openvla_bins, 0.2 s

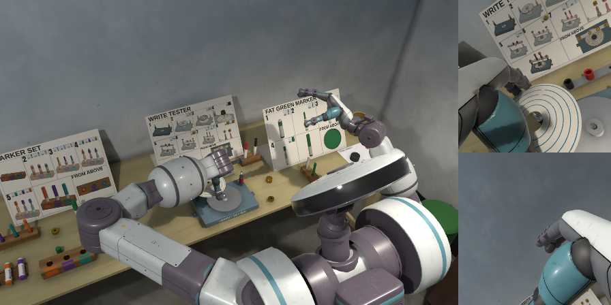R 280 -164 1430, -100 6 2, -4 -86 51, 119, tips 21 -13 152, 30 130 154, 6 130 155. L -87 128 1553, 0 73 68, 59 55 -59, 119, tips 22 19 148, 29 -137 150, 6 -134 152. Base. Camera 1309, 1 -74 -67

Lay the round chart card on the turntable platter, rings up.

128 128 128 128 128 128 255 128 128 128 128 128 128 128 128 128 131 134 132 128 128 128 255 128 128 128 128 128 128 128 128 128 128 128 128
